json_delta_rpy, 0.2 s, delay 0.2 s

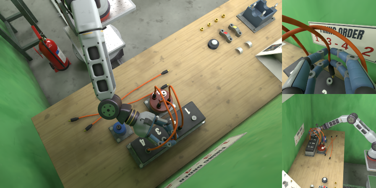R 1129 -117 206, 83 48 -29, 51 -86 0, 3, tips 18 -8 148, 18 11 148, -18 11 148, -18 -7 148. Base. Camera 1145 -248 926, -29 18 -94, 56 83 -2

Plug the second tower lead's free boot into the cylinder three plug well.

{"arm": {"position": {"x": -6.7, "y": -2.8, "z": -2.6}, "rotation": {"roll": 5.2, "pitch": -3.4, "yaw": -0.4}, "grip": 0.00, "thumb": {"thumb_x": 0.0, "thumb_y": 1.2, "thumb_z": -0.8}, "index": {"index_x": 0.0, "index_y": -1.7, "index_z": -2.2}, "middle": {"middle_x": 0.0, "middle_y": -1.4, "middle_z": -1.8}, "ring": {"ring_x": 0.0, "ring_y": 1.4, "ring_z": -1.8}}}
